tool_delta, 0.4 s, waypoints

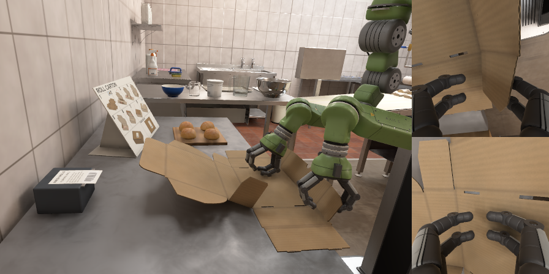R 199 409 843, -49 87 -7, 86 50 14, 20, tips 18 -19 131, 18 18 131, -18 18 131, -18 -18 131. L 334 390 598, -4 99 -13, 99 2 -14, 48, tips 18 32 130, 18 -32 131, -18 -32 131, -18 33 131. Base. Camera 404, 2 33 95, 100 -5 0

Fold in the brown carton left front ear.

R501512514501500500507t500500500i500506503m500512504r500501500 L531465482503511580500t500500500i500500500m500500500r500499500 B500500500
